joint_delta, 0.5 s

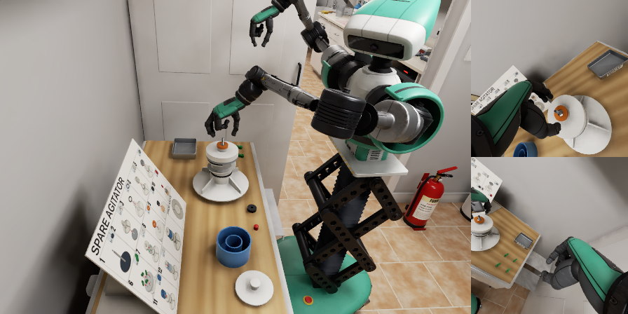R joints 143 78 -92 120 -82 98 -138, 364 -292 464, 0 0 -100, 100 0 0, 7, tips 15 31 124, 15 62 125, 6 44 75, -10 40 66, -21 39 59. L joints 111 29 -102 105 68 -75 81, 508 21 244, 0 2 -100, -100 0 0, 54, tips 15 -12 124, 24 -81 126, 6 -81 125, -10 -40 66, -22 -39 60. Torso joints 322. Base. Camera 571 923 751, -10 -83 -56, -99 8 6

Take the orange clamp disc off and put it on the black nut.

R500500500499500500500501t500500500i500501500m500500500r500500500l500500499 L482499490502473513515499t500500500i500500500r500500500l500500500
